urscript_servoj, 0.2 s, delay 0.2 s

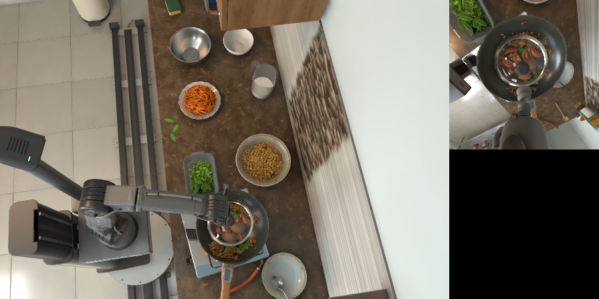R joints -51 7 -62 98 8 68 88, 501 -49 311, 19 -2 -98, 96 -19 19, 40. Torso joints 522. Base. Camera 443 -253 1662, 6 32 -95, 99 -15 2
servoj([-0.8915, 0.1275, -1.0888, 1.7068, 0.1357, 1.1877, 1.5410])
rq_move(0)
set_torso([0.522])
set_base([0.000, 0.000, 0.0000])

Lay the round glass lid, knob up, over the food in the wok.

servoj([-0.9708, -0.3388, -0.8599, 1.9328, -0.4081, 0.9842, 2.0448])
set_base([0.000, 0.000, -0.0001])
